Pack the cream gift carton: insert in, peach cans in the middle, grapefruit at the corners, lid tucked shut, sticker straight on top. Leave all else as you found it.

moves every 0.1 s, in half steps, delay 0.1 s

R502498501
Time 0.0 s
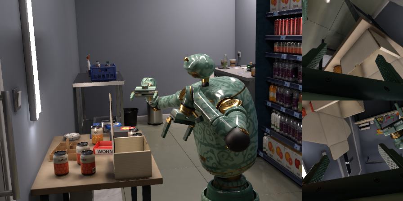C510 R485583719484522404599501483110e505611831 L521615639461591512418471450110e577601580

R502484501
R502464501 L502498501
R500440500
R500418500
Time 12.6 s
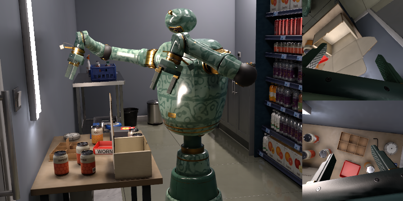C510 R389558726464592487447492585078e431526800 L508559626459591497442471424110e590542603

R494582493512468497500
R494582493512468497487
R494580493512468497500
R496582494512468497488
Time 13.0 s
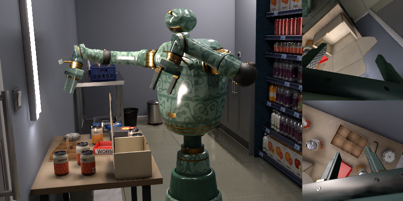C510 R387574725469594488431486571052e430534798 L508559626459591497442471424110e589542603

R496580494512468497500
R496578494511468496490
R496578494511468494500
R496578494512468492500
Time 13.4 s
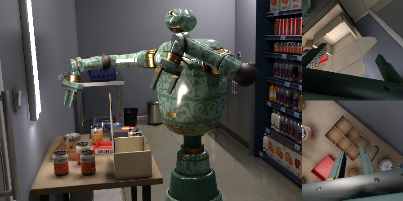C510 R386593723475596490415483550030e429541794 L508559626459591497442471424110e589542603

R496576494510468491500
R498574495511470490500
R498574495512470488500
R498570495510472487500
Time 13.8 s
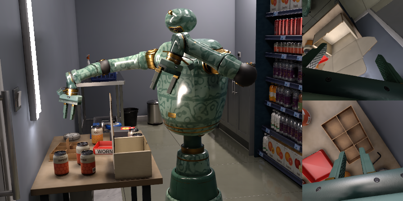C510 R385610722485599494405487527030e428548787 L508559626459591497442471424110e590542603

R500566496508472486500e499524458
R499558497508474486500
R499542497508482488500
R501530498504488491500
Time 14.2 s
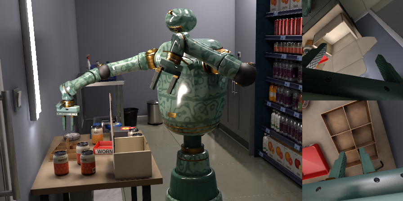C510 R385624721497600499400497507030e428553777 L508559626459591497442471424110e590542603

R500514500502494496500
R502504501501498498500
hold
hold
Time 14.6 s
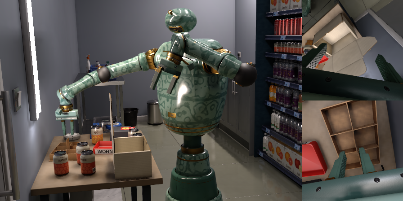C510 R385627721500600500400500502030e429554775 L508559626459591497442471424110e590542603

hold
hold
R499498502
R499496502
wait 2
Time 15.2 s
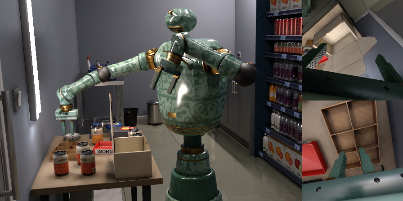C510 R385626721500600500400500503030e428554775 L508559626459591497442471424110e590542603

hold
R494522499
R486546498499500502495
R490564498
R496572500500500500495
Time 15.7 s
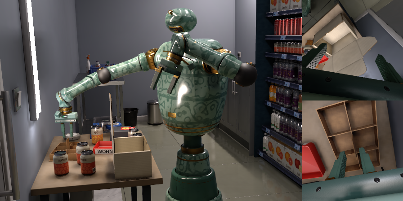C510 R383633721500600500400500503025e430559771 L508559626459591497442471424110e590542603

R502560501
R502538501
R500518500
hold
